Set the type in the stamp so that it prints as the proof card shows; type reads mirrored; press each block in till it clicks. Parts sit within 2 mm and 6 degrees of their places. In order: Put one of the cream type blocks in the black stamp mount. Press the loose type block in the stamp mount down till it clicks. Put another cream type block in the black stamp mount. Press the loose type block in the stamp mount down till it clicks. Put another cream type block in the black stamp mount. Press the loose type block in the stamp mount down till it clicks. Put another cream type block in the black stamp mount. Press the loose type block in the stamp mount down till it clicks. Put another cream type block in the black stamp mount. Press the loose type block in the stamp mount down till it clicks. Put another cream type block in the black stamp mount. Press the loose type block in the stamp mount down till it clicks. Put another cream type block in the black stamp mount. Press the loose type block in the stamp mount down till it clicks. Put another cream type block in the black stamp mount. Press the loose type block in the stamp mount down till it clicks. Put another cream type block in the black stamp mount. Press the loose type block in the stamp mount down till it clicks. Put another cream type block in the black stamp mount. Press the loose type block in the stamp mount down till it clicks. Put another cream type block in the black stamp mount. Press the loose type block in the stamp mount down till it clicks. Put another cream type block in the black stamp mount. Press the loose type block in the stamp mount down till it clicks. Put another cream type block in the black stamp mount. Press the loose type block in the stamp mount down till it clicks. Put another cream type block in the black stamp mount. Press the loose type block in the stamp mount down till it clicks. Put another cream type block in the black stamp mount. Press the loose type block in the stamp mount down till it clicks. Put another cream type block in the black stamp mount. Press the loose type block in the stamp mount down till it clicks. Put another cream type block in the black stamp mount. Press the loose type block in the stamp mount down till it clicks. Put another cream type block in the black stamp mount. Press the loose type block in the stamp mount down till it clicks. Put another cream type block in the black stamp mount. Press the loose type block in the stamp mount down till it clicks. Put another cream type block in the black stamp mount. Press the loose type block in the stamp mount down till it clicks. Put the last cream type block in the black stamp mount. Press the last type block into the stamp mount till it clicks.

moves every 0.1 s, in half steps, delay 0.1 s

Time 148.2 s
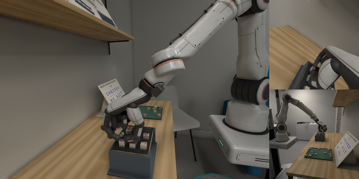C513 R488570352496600498404496526005t524548655i525583657m509564589r485561580l469559572e605454384

R502506501
R502506501
hold
hold
R501502502t501504498i501496498
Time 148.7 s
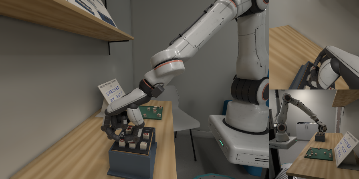C513 R488570351496600497404497526005t524548654i525583657m509564589r485561580l469559572e605454384

R501498504t501500500i500499500
R503496503t500499500i500501500
R502494501501500502500t500498500i500502500
R504490501505500503500
R504486501509500504500t500504500i500497500m500497517r501496514l501496512
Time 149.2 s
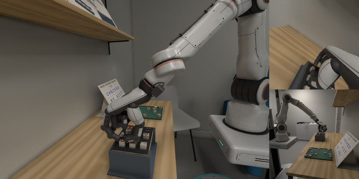C513 R488569352495600499404495526007t524546654i525585657m509564589r485561580l469559572e606454384

R504488501t500506500i500495500
Rt500506500i501495500
Rt500504500i501495500
Rt500503500i501495500
R502500501t500503500i500495500
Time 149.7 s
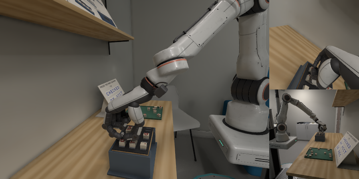C513 R488568352494600502404494526000t525554655i527577657m509561606r486557594l469555584e606454384

R502502501t500504500
R501504502t500504500
R501508502t500501500
R503512503t500502499i501496498m499500499r500500499l501501499
R503518503m500500496r500501497l501501497
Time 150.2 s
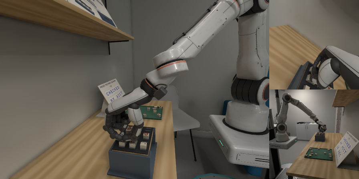C513 R488569352494600502404493526000t524557655i527575657m509561605r486557593l470555584e606454383

R503522503t501504498i501494498m500499495r500500496l501501496
R505526503t501507497i501493497m500500495r500500496l501500496
Ri501493497m500500495r499500496l500501496
R505524503m500500495r499500496l500501497
Rm500500496r500501496l500501497
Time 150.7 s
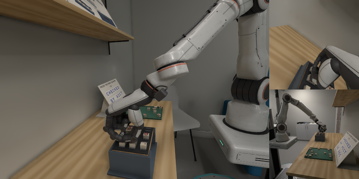C513 R488570352493600501404493526000t524557653i527573655m509561597r486557587l470557578e605454383

Rm500500496r500501496l500501497
R505520503m500500496r500501496l500501497
R505510503m500501496r500501497l500501497
R503498503m500501497r500501497
R504492507m500502498r499502498l500501498
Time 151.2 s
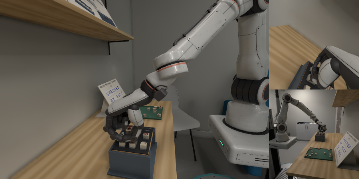C513 R488570352494600501404494526000t524557654i527573656m509562591r486558581l469559573e606454383

R506488515m500502498
R507484533500502500500r499502499
R508482554500506500500t501506497
R512484582500514500500t501502498i501499498m500500503r500500502l501499502
R514488606500524500500t500494500i499508500m500499506r500498505l502497507
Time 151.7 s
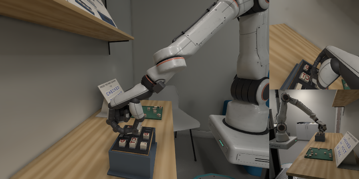C513 R490566364494600502405494531000t524557654i527573656m509564590r485560580l469559573e611452387

R517494618500534500500t500488502i498514500m500496511r500497511l501497510
R518496621502540499500t500489501i498513501m499498511r500498506l501498508
R518500621502544499500m499500508r500500503l500499505
R518502620502544499500m500501505r500500503
R516506622504544499500l501500502
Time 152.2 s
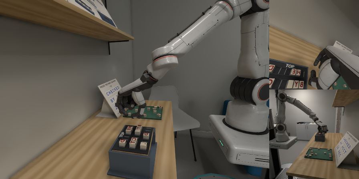C513 R495566396495600502423495563009t525545654i525589656m509562604r486557590l469555584e615451391

R516506622504546499500r500500503l501500501
R518508620504546499500r500500502
R518510620504546499500
R518514620504544499500
R516516622504546499500
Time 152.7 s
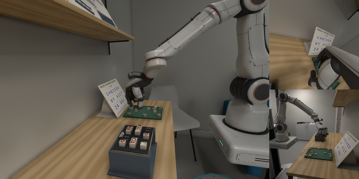C513 R499568428497600504455495589009t525545654i525589657m509562605r486557593l470555585e609452394

R516518620504546499500
R515522618504544499500
R515528618504544499500
R516532614504546501500
R513536596504542501500
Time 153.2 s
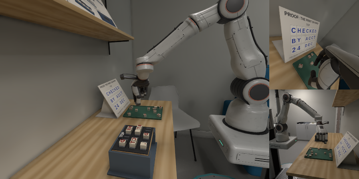C513 R504575460500600505495495600009t525545654i525589657m509562605r486557593l470555585e595457402

R510538574504534499500
R507536548504524499500
R505530528504516499500
R503520512504508499500
R501510502
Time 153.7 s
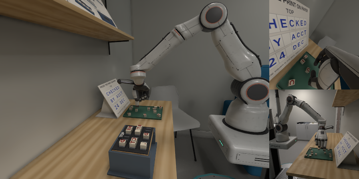C513 R506584473502600506516494599009t525545654i525589657m509562605r486557593l470555585e585463408

R499504498
R500500500501500502500
hold
R502498499
hold
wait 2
